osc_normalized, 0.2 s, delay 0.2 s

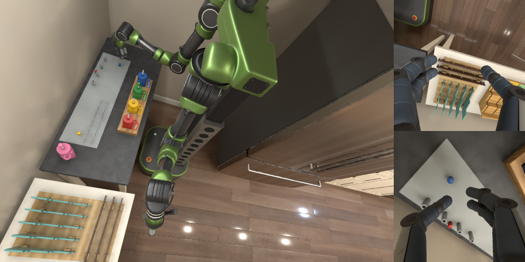R 534 -319 966, -7 5 -100, -82 57 8, 22, tips 0 -20 145, 12 19 147, -12 19 147. L 118 631 1151, 0 0 -100, -22 97 0, 70, tips 0 44 146, 12 -43 147, -12 -43 147. Base. Camera 213 655 2012, -24 -46 -85, -94 -13 33

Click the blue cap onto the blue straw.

[0.000, 0.000, -0.048, -0.005, 0.001, -0.001, 0.65, 0.000, 0.000, 0.000, 0.000, 0.000, 0.000, 0.000, 0.000, 0.000, 0.000, 0.000, 0.000, 0.000, 0.000, 0.000, -0.11, 0.000, 0.000, 0.000, 0.000, 0.000, 0.000, 0.000, 0.000, 0.000, 0.000, 0.000, 0.000]
